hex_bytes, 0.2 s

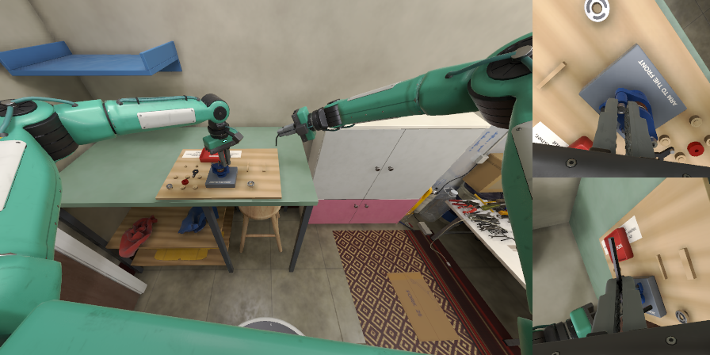R 59 357 620, -82 50 30, 47 87 -16, 4. L -155 433 530, 1 100 0, -76 0 -65, 9. Camera 535, 0 70 72, 100 0 0

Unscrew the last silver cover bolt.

800800800800800800FFF8008008007FC7F624CF15
